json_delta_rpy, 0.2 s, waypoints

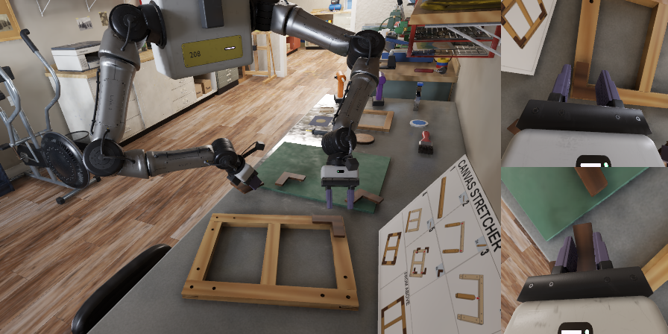R 266 0 58, -5 56 -83, 100 9 0, 29. L 573 91 102, 48 -40 -78, -64 -77 0, 43. Camera 1041 -433 615, -76 42 -49, 52 85 -8

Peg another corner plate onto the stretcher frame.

{"right": {"position": {"x": 1.0, "y": -0.9, "z": 3.0}, "grip": 0.01}, "left": {"position": {"x": -3.0, "y": 0.2, "z": 0.0}, "rotation": {"roll": 0.0, "pitch": 0.0, "yaw": 0.5}, "grip": 0.51}}
